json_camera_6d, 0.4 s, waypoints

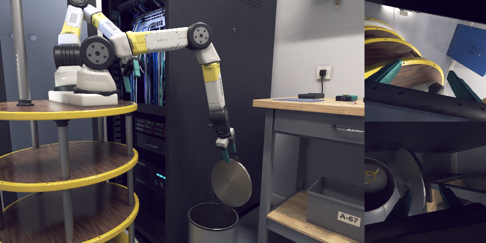R 248 173 1234, 32 76 56, 52 -64 57, 63. L -241 -189 1179, 24 85 -47, 51 -52 -68, 109. Camera 988, 1 -99 -16
{"right": {"position": [0.248, 0.173, 1.234], "rotation": [-0.794, -0.107, 0.598, 0.517, -0.636, 0.573], "gripper": 0.063}, "left": {"position": [-0.241, -0.189, 1.179], "rotation": [0.824, 0.077, 0.561, 0.513, -0.520, -0.683], "gripper": 0.109}}

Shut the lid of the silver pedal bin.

{"right": {"position": [0.231, 0.199, 1.226], "rotation": [-0.781, -0.104, 0.616, 0.527, -0.639, 0.560], "gripper": 0.050}, "left": {"position": [-0.241, -0.189, 1.179], "rotation": [0.828, 0.067, 0.556, 0.504, -0.523, -0.687], "gripper": 0.109}}
